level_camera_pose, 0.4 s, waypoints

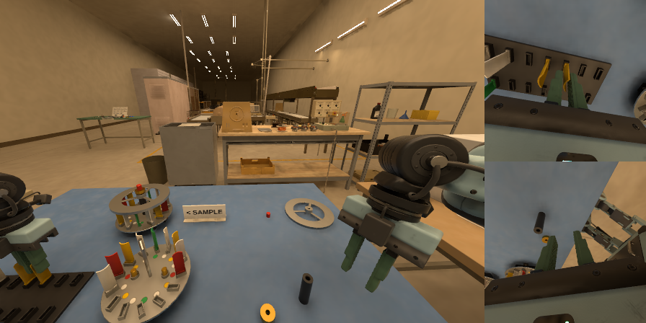R 204 279 195, -24 96 -13, 53 1 -85, 28. L -487 368 272, 0 100 0, 100 0 4, 11. Base. Camera 434, 0 35 94, 100 0 0
R551570299476596487553501415028 L378592318500600500600500504011 B500500500

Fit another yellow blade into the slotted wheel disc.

R551570299477596486552500415028 L378591318500600499600500505000
